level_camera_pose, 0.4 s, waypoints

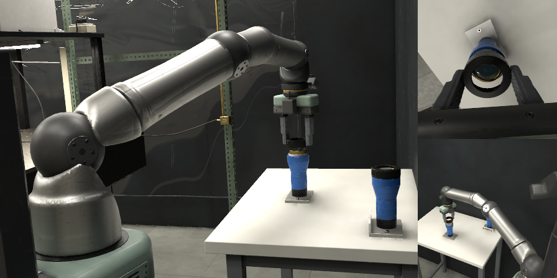R 220 251 1397, 0 100 0, 79 0 -62, 58. Base. Camera 410, -1 16 99, 100 7 0
R555563599500600500579500438058 B500500500

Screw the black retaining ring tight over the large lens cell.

R555567599500600500576500435048
